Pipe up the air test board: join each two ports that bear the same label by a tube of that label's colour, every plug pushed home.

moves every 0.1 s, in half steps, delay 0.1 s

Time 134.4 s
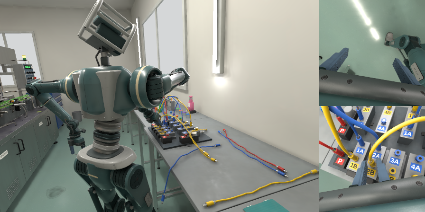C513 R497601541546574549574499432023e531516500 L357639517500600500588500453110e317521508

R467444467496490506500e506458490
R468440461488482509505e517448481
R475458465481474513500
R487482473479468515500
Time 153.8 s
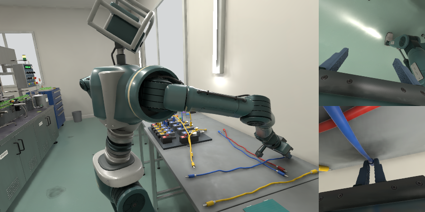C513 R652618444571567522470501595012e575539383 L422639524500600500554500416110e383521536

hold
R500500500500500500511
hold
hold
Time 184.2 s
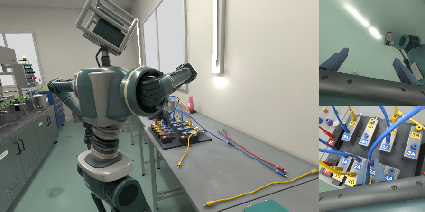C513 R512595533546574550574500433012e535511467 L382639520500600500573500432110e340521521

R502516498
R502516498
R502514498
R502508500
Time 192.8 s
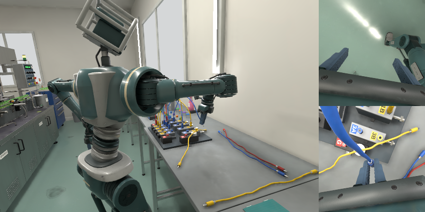C513 R560590507479596519566499575012e566523423 L382639520500600500573500432110e340521521

R418496545538504544500
R422522547534502537500e494560490
R444546538521502523500e490552508
R469552523510500510500e489538514
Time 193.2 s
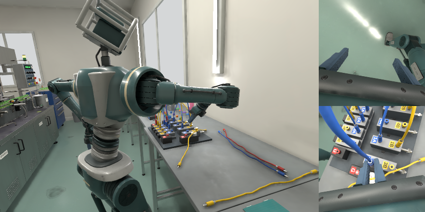C513 R543591516454578542568500574012e566534418 L382639520500600500573500432110e341521521

R490536510e494520508
R496514502e498508504
Re500500500
hold
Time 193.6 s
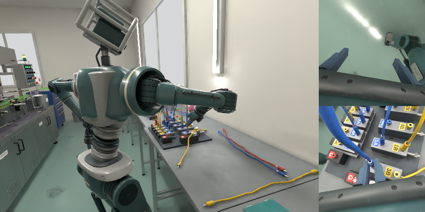C513 R541597518453576544568500574012e565539420 L382639520500600500573500432110e341521522

hold
hold
R502508498
R504518498
R502518498
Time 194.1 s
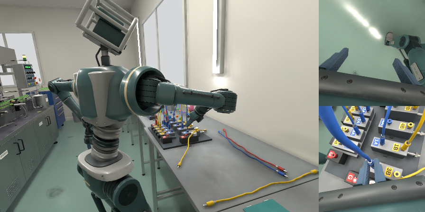C513 R541598517453577544568500574012e565539420 L382639520500600500573500432110e341521522

R500512500
R498506502
R498506504
R498508502
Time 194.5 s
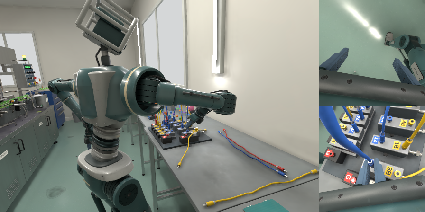C513 R541600518453577544568500574012e564540420 L382639520500600500573500432110e341521522

R500512498
hold
R502508498
hold
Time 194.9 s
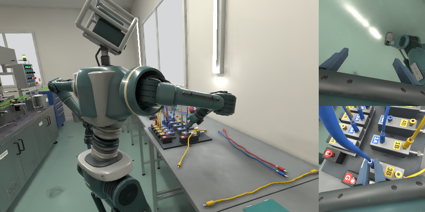C513 R541601518452576544567499574012e564541420 L381639520500600500573500432110e341521522

hold
R502516498
R502524500
R502532500
R502536498498502498500
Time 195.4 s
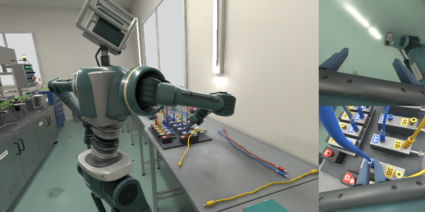C513 R541602518452576544567500574012e564542421 L381639520500600500573500432110e341521522

R502538498
R502532500
R502514500
R502504500e504486504
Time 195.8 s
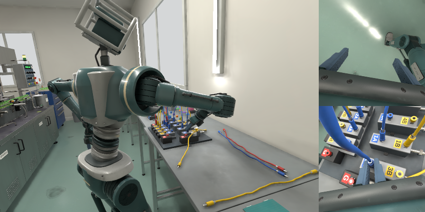C513 R541604518452575545568499573012e563543420 L381639520500600500573500432110e341521522

R502500500
hold
hold
R502500500498500498511
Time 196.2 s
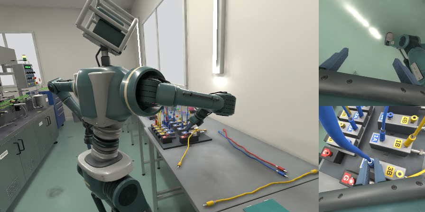C513 R541604518453576544568500573012e564542421 L382639520500600500573500432110e341521521

hold
hold
hold
R500496498
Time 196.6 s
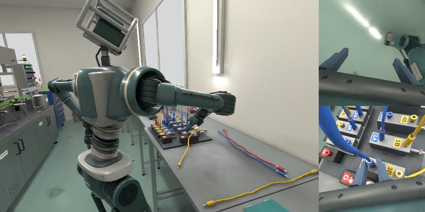C513 R541604518453577544568500573023e564541421 L382639520500600500573500432110e341521521

R513472487
R529446471496504496500
R536442459485518485500
R534454453473532477503
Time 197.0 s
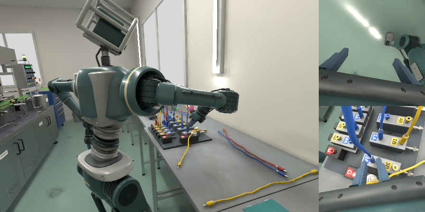C513 R545597514456579543570500572023e565538418 L382639520500600500573500432110e341521521

R522476457465540473500
R514494459461542472503
R506506458457544476500e497446528
R498510452455544480500
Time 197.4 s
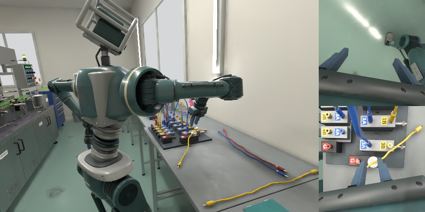C513 R549592505484594530587499549028e568525415 L382639520500600500573500432110e341521521

R485510437455542484500
R473512419453542486500
R460512400450542490500e493478522
R449514390448540492500e495484516
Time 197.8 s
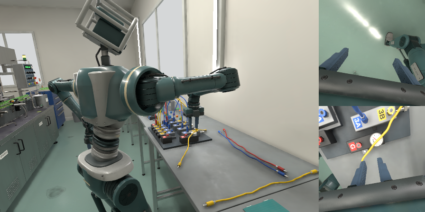C513 R546594490500600500598500521028e566518421 L382639520500600500573500432110e341521522

R444514394448538496500e495494518
R448514406448538500500e493508528
R451514418448540506500e493518528
R451516424448540510500e495528522
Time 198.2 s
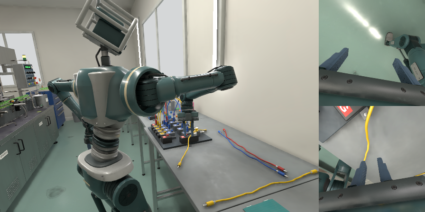C513 R535597469499594465600499493028e565516425 L382639520500600500573500432110e341521521

R453522426447538512500e495536520
R455528430451536514500
R462536442461528512500
R472538457476518509500
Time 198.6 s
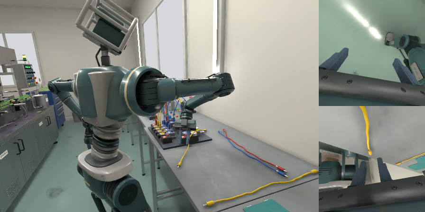C513 R526602455478575438594500467028e564523428 L382639520500600500573500432110e341521521

R485526477490508504500
hold
R500500500500500500500
R500500500
R500504498
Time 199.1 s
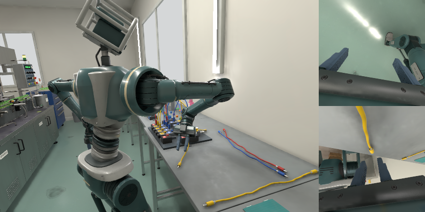C513 R523606450473569433592499462028e564528428 L382639520500600500573500432110e341521521

R496518488498500502500
R491534476496498502500
R488548463494498502500
R484556457494496502500
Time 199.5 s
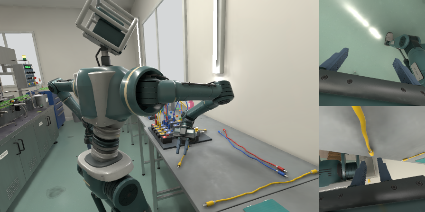C513 R522611447473568432593499462028e564531428 L382639520500600500573500432110e341521521

R486548463496498502500
R491534474
R496518488
R498506496
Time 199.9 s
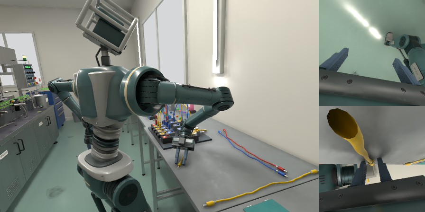C513 R520619440473566430593500463028e563537427 L382639520500600500573500432110e341521521

hold
hold
R498504496500500500473
hold
hold
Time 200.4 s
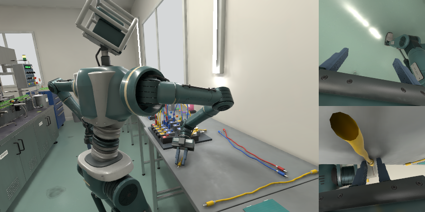C513 R520619440473566430593500463019e563537427 L382639520500600500573500432110e341521522

hold
hold
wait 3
R510472502504502498500e508472490
R524438511508506496500e515450477
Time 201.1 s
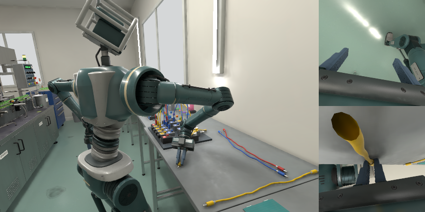C513 R519619440473566430593500463012e563537427 L382639520500600500573500432110e341521521

R545406528514510495500e520430459
R559396536518512493500e518424447
R568392541520514491500
R570392539520514489500
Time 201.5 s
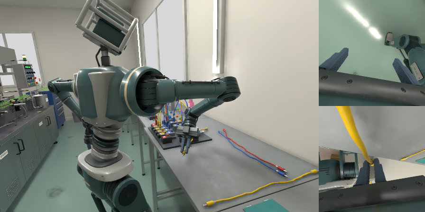C513 R528603445471573438591500458012e567524419 L382639520500600500573500432110e341521521

R574394539518514489500
R572394539518512489500
R572394541518512489500e493444474
R570392539518512489500
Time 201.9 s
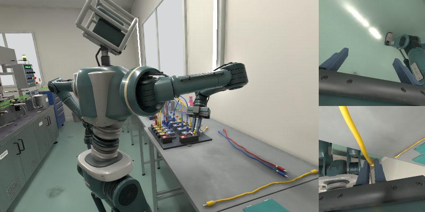C513 R543581453472583452586500449012e568512408 L382639520500600500573500432110e341521521

R570390539517512487500
R566390539517512487500
R564388539517514487500
R563386537519514487500e486452503
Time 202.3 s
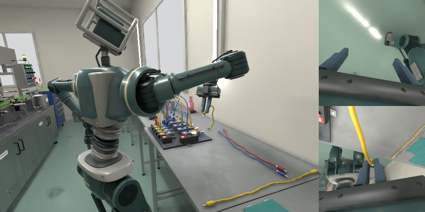C513 R557558461476591466581500441012e566502405 L382639520500600500573500432110e340521521

R557384534519514485500e480438509
R553382534517512483500e473434515
R547380534517514483500e469436519
R535380527521514481500e466436509
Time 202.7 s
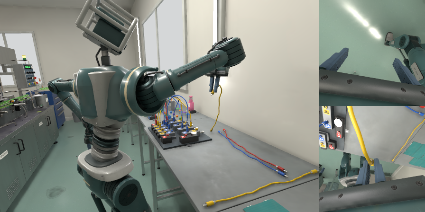C513 R569534469483597480574500433012e562491407 L382639520500600500573500432110e341521521

R498398502527510473500e472448457
R459424474534506463500e480468403
R428460449534514461500e485490377
R416488440527526469500e485506387
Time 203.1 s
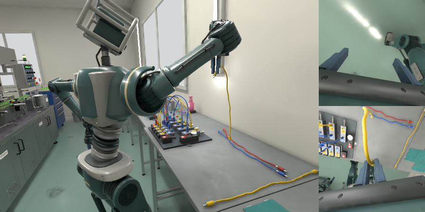C513 R570513470501600499569499428012e556480399 L382639520500600500573500432110e341521521

R422508447513542485500e483504427
R430516457502552498500e488498463
R420530461500546500500e493500478
R407548466502532496500e495500482
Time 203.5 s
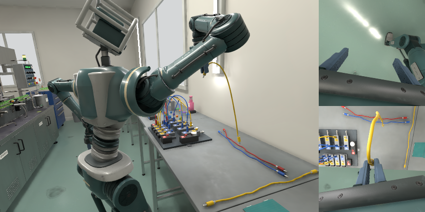C513 R554512459517598509547500412012e553480383 L382639520500600500573500432110e341521521

R412568500500520500500e497488516
R426580543498512506500e502476558
R431588573500502500500e498466590
R431586579505492486500e488462604
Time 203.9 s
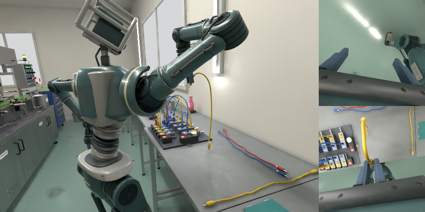C513 R536525459519598506532500405012e552478386 L381639520500600500573500432110e341521522

R429582579509484478500e477460619
R432580583511480476500e467464631
R436580589511478476500e456474640
R438582594511476478500e446488646
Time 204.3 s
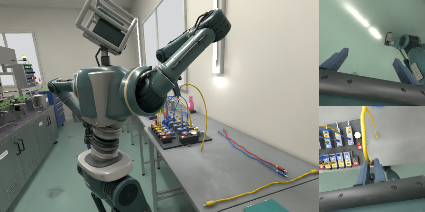C513 R522542475531594513540499408012e548470410 L382639520500600500573500432110e341521521

R440582598513476481500
R446582600513476483500
R450582602513474483500
R454582606513474485500
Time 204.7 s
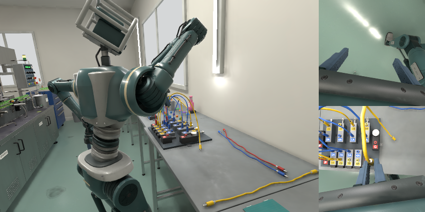C513 R511558494542587526554499416012e536470439 L382639520500600500573500432110e341521521

R458584606513474487500e438558604
R464588605512476489500e444572594
R474594599510478488500e479606581
R484598587508482490500e515636563
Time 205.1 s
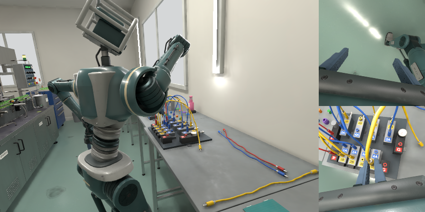C513 R502576515544580540567499426012e524482461 L382639520500600500573500432110e341521521

R499590562506488494500e528634539
R507570536e529608517
R507540516e520562505
hold
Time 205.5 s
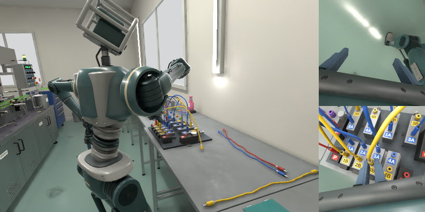C513 R500593529544577547573499432012e528507470 L382639520500600500573500432110e341521521

hold
hold
hold
hold
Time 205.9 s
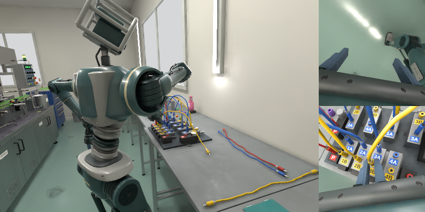C513 R501595529544576547574499432012e528510470 L382639520500600500573500432110e341521522

R502510498
R502520498e506524500
R502520498e510532498
R502512500e512528496
